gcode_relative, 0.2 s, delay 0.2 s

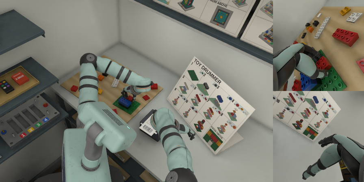R 461 86 186, 0 0 -100, 100 0 0, 81, tips 13 -10 103, 18 89 104, 3 90 105. L 325 494 34, 0 0 -100, 65 -76 0, 36, tips 13 -15 105, 18 -63 105, 3 -63 105. Base. Camera 134 -476 1140, 16 67 -73, 98 -22 1

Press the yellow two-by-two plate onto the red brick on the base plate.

T2 G91 G1 X0.1 Y-0.4 Z15.5 A0.0 B0.0 C0.0 S40.4
